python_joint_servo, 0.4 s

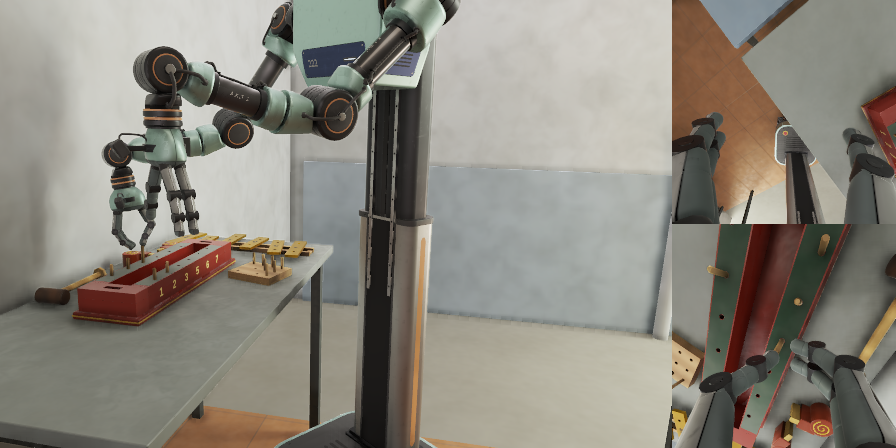R joints 19 21 62 26 -90 20, 468 -389 890, -12 12 -99, 86 -49 -17, 12, tips 0 -14 144, 12 15 147, -12 15 147. L joints 38 -10 67 -8 -105 94, 599 155 1056, 0 0 -100, 0 -100 0, 126, tips 0 75 145, 12 -74 147, -12 -74 147. Torso joints 917. Base. Camera 923 969 1222, -63 -75 -20, -77 64 2
right.servo_j([0.326, 0.368, 1.078, 0.445, -1.577, 0.341])
right.gripper.move(0.012)
right.move_thumb(0.000, -0.014, 0.144)
right.move_index(0.012, 0.015, 0.147)
right.move_middle(-0.012, 0.015, 0.147)
left.servo_j([0.659, -0.178, 1.177, -0.146, -1.840, 1.642])
left.gripper.move(0.126)
left.move_thumb(0.000, 0.075, 0.145)
left.move_index(0.012, -0.074, 0.147)
left.move_middle(-0.012, -0.074, 0.147)
torso.move(0.917)
base.move(0.000, 0.000, 0.000)

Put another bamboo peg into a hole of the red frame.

right.servo_j([0.339, 0.354, 1.007, 0.430, -1.524, 0.321])
right.gripper.move(0.015)
right.move_thumb(0.000, -0.017, 0.146)
right.move_middle(-0.012, 0.014, 0.147)
left.servo_j([0.671, -0.179, 1.155, -0.147, -1.834, 1.646])
torso.move(0.916)
